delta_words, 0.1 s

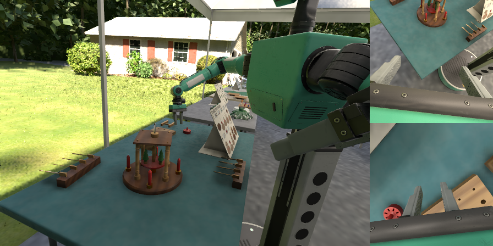R -11 389 1235, 13 97 -19, -81 0 -59, 34. L 171 84 225, -32 66 68, 91 1 42, 110. Base. Camera 515, 2 30 95, 100 -8 0

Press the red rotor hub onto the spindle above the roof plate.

R right 16 down 5 away 51 ccw 1 L right 0 B500500500
